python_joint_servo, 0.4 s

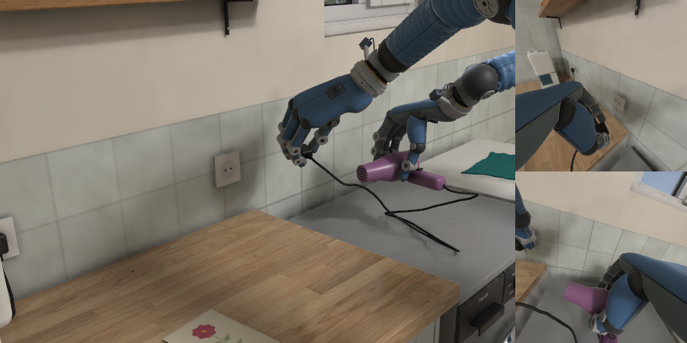R joints 107 32 66 93 -126 -56 102, 870 -145 1033, 23 22 -95, 94 -31 16, 72, tips 27 23 198, 36 121 200, 7 121 200, -21 122 194. L joints 123 -5 34 62 -81 -61 138, 957 103 1123, 47 -15 -87, -37 -93 -3, 30, tips 27 -49 197, 37 -106 199, 7 -103 200, -22 -99 194. Torso joints 276. Camera 60 1062 1493, 71 -63 -31, -68 -73 -5
right.servo_j([1.872, 0.559, 1.151, 1.631, -2.205, -0.972, 1.772])
right.gripper.move(0.072)
right.move_thumb(0.027, 0.023, 0.198)
right.move_index(0.036, 0.121, 0.200)
right.move_middle(0.007, 0.121, 0.200)
right.move_ring(-0.021, 0.122, 0.194)
left.servo_j([2.147, -0.079, 0.587, 1.088, -1.412, -1.063, 2.404])
left.gripper.move(0.030)
left.move_thumb(0.027, -0.049, 0.197)
left.move_index(0.037, -0.106, 0.199)
left.move_middle(0.007, -0.103, 0.200)
left.move_ring(-0.022, -0.099, 0.194)
torso.move(0.276)

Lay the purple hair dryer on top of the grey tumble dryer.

right.servo_j([1.772, 0.642, 1.100, 1.597, -2.319, -0.846, 1.778])
right.gripper.move(0.057)
right.move_thumb(0.028, 0.058, 0.192)
right.move_index(0.037, 0.102, 0.197)
right.move_middle(0.007, 0.112, 0.198)
right.move_ring(-0.021, 0.118, 0.193)
left.servo_j([2.030, -0.020, 0.492, 1.090, -1.516, -0.926, 2.477])
left.gripper.move(0.015)
left.move_thumb(0.030, -0.078, 0.188)
left.move_index(0.037, -0.088, 0.194)
left.move_middle(0.007, -0.091, 0.195)
